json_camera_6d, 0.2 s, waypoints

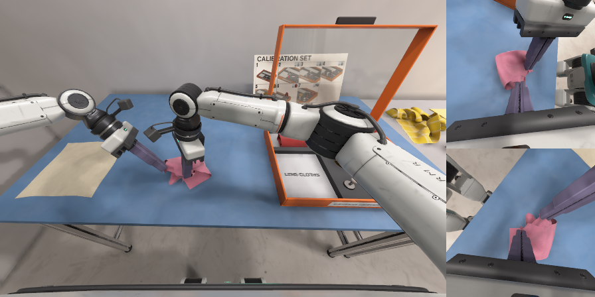R -122 83 497, -17 72 67, -48 -65 58, 2. L -203 59 493, 57 63 53, 32 42 -85, 2. Base. Head 0 48. Camera 471, 0 -67 -74
{"right": {"position": [-0.122, 0.083, 0.497], "rotation": [-0.859, 0.224, -0.461, -0.483, -0.654, 0.583], "gripper": 0.002}, "left": {"position": [-0.203, 0.059, 0.493], "rotation": [0.756, -0.654, -0.035, 0.325, 0.420, -0.847], "gripper": 0.002}, "base": [0.000, 0.000, 0.000], "head": [-0.001, 0.836]}

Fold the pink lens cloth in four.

{"right": {"position": [-0.108, 0.073, 0.487], "rotation": [-0.839, 0.256, -0.480, -0.520, -0.635, 0.571], "gripper": 0.000}, "left": {"position": [-0.204, 0.055, 0.491], "rotation": [0.791, -0.609, -0.050, 0.308, 0.467, -0.829], "gripper": 0.000}, "base": [0.000, 0.000, 0.000], "head": [-0.001, 0.836]}
